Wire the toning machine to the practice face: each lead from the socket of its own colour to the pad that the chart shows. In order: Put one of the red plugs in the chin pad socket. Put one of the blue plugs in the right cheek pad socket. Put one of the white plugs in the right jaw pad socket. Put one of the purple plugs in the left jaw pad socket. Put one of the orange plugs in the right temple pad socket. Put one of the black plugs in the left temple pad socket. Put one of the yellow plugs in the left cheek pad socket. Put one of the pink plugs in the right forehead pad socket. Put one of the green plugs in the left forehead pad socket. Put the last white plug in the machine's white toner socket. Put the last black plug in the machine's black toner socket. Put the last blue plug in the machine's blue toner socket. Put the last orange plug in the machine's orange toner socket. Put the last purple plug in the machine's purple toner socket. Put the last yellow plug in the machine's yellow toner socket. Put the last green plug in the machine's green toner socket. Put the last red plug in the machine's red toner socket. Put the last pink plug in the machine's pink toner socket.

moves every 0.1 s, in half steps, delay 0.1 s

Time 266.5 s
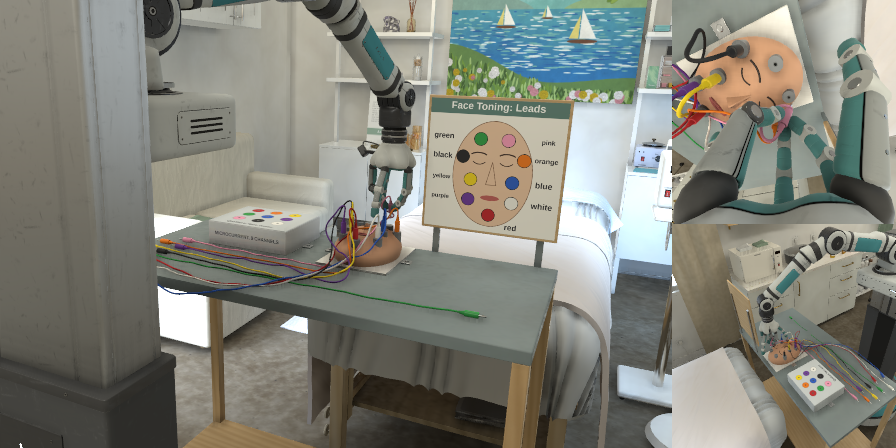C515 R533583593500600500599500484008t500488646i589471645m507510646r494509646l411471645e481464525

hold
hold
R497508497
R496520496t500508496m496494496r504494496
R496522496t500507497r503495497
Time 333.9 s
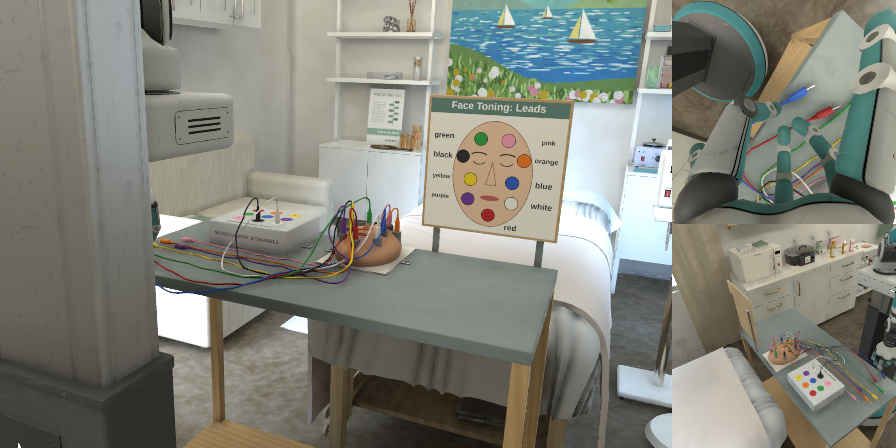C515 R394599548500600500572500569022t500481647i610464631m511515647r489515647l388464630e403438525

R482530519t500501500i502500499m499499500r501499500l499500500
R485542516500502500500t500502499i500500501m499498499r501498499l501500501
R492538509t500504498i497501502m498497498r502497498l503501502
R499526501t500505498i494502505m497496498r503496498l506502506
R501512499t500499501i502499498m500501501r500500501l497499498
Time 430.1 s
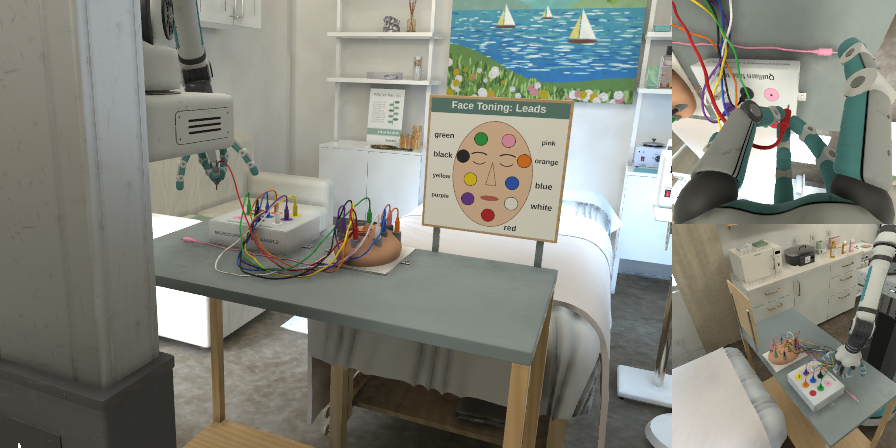C515 R431571610516599500498500600007t500488645i589471645m507510646r493508645l410471644e425442532

R575498558505598515500
R573496557507596513500m495491494r505497497l501500501
R569498555510592513500
R556518543510574510500
R536546526506548506500
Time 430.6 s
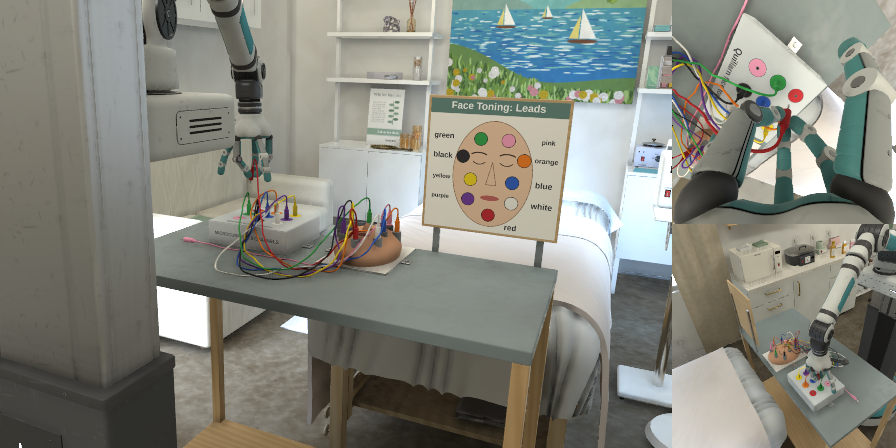C515 R449573625501600499574500567007t500488645i589471645m508510646r494509645l411471645e439456539

R517558511503524503500
R506554503
R501534499t500508496m494493495r504494496
R500512497
R501500496
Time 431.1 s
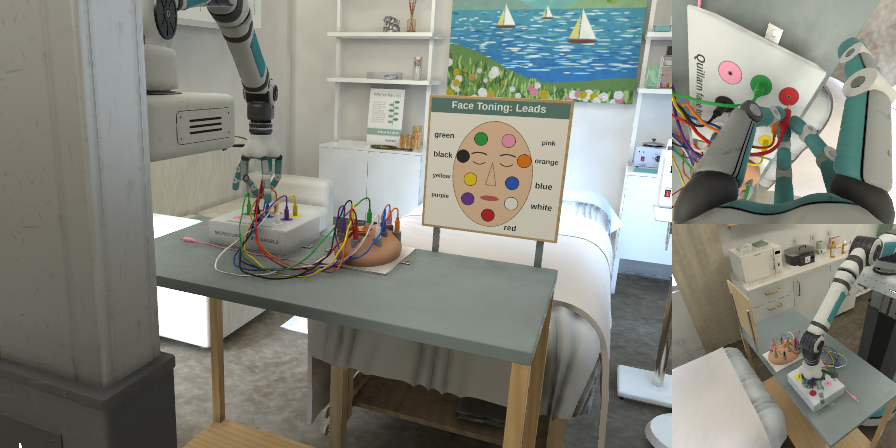C515 R452584627500600500581500559007t500488645i589471645m507510646r493508645l411471645e440466542

hold
hold
hold
R497508500t500507496m495493496r504495497
R494518500m496494496r503496497
R496520499t500506497m496494497r503497498
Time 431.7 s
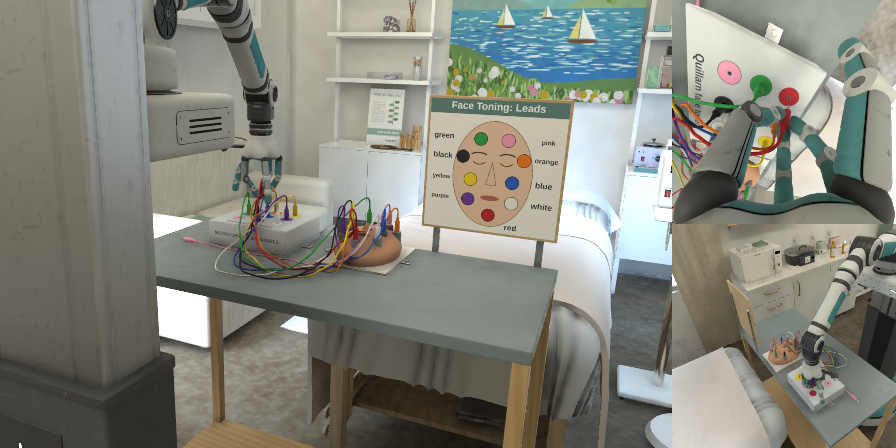C515 R451586627500600500581500559007t500488645i589471645m507510646r493508646l411471645e440467543

R499514499t500505498m496495497
R501510499
R500508497
R497506500l499500499
R494502506i501500500r503497498l498500499
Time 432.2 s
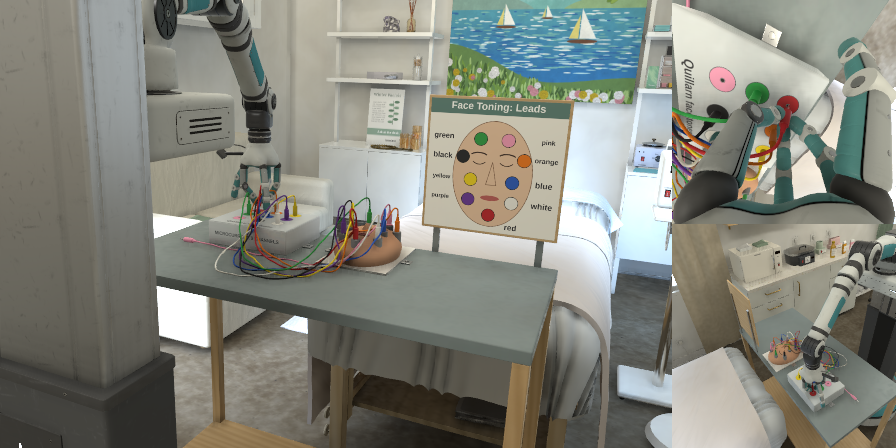C515 R451589628500600500581500559008t500488646i589471645m507511647r493508646l411471645e440470543

Ri502500500m497495497
R499500501i502499499l498499499
hold
hold
Ri501500499l499500500
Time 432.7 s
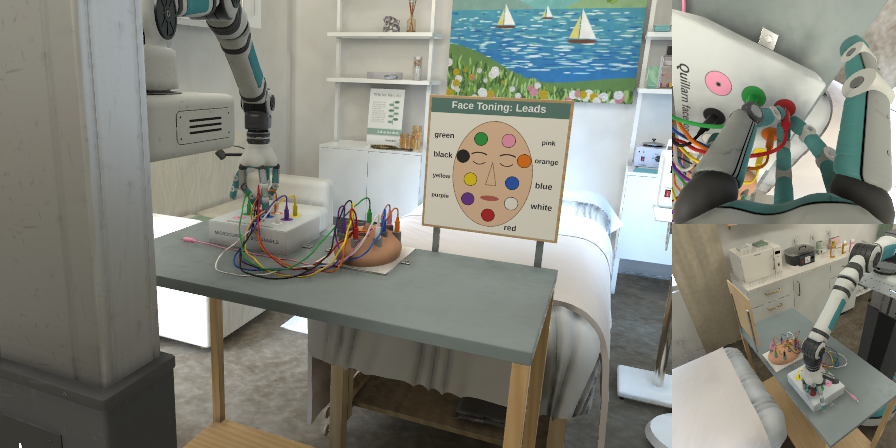C515 R450590629500600500581500559008t500488646i591470644m507511647r493508646l408470644e439472544

hold
hold
R501500496t500508495i502499499m495492495r505494496l499500499
R501504496t500513492i501500500m492488492r507491493l501500500
R503506497t500513492i499500501r507491493l502500501
R503508497t500513492i497501502l503501501
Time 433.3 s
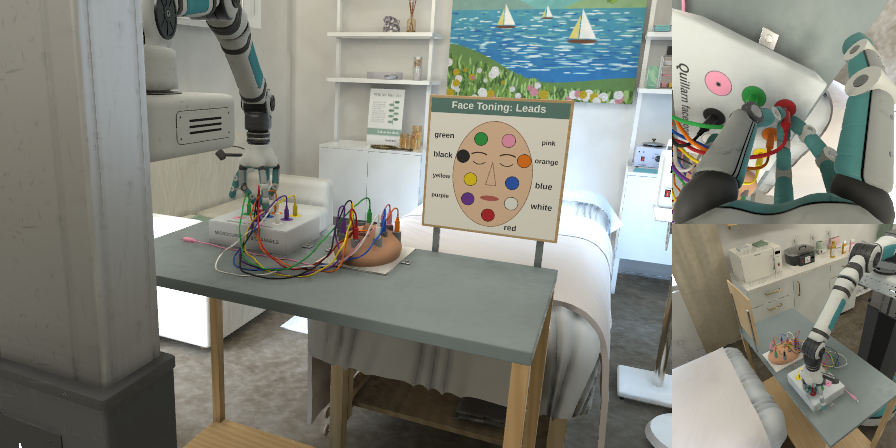C515 R450591629500600500581500559006t500489645i593470643m507510646r494508645l407470643e440472544

R501508496l503501502
Ri498501501
hold
hold
R500498497
hold
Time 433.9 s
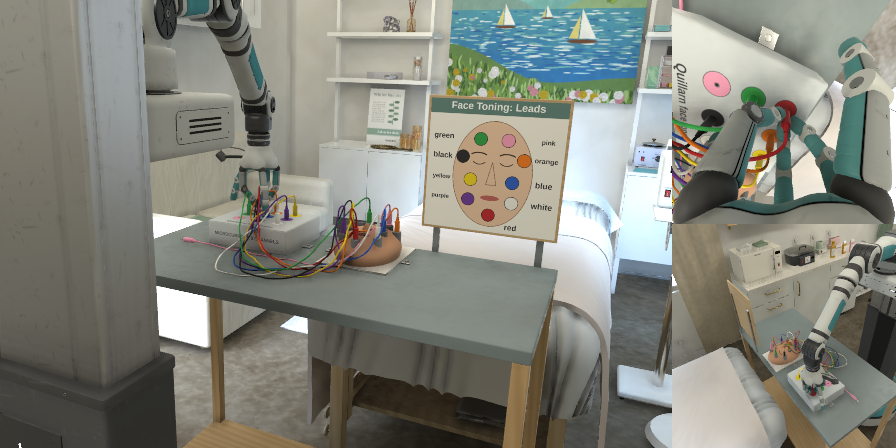C515 R450591629500600500581500559006t500489645i590471645m507510646r494508645l410471645e440472544

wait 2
Ri499500500
Rt500509495i504498498m494491494r505494496l496499497
Rt500501498i513496493m499497497r500500499l488496492
Rt500495501i518494489m502502500r497505501l484495490
Rt500495501i513496491m503503500r497506501l482494488
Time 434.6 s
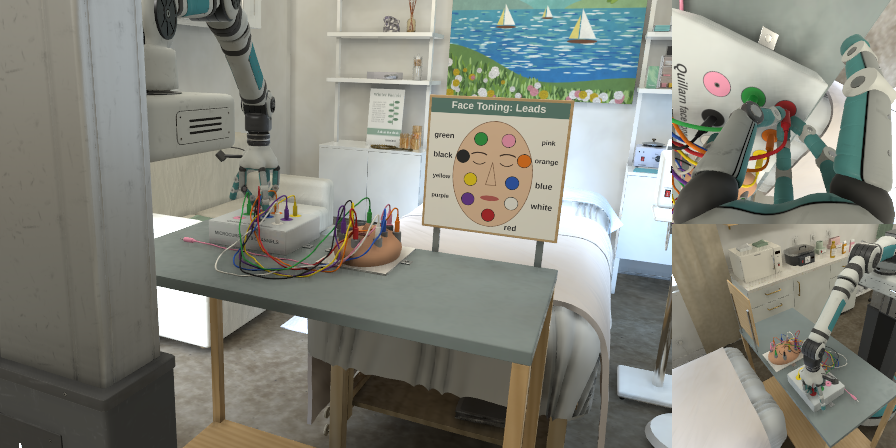C515 R450591629500600500581500559009t500487645i601467639m508511646r493509645l399468639e440472544

Rt500495502i511497491r497506502l488496490
Rt500498501i507498493r498503501
R501496499l497499497
R500494500
R499492499i501500500
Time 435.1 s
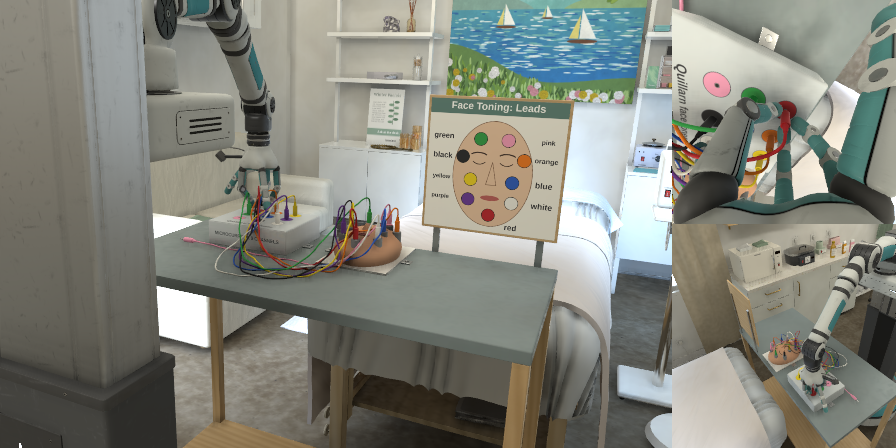C515 R450591629500600500581500559018t500483647i612464629m510514646r490514647l389464631e440472544

R499490499i501499500
Rr500499500
hold
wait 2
R500496497
R501496496
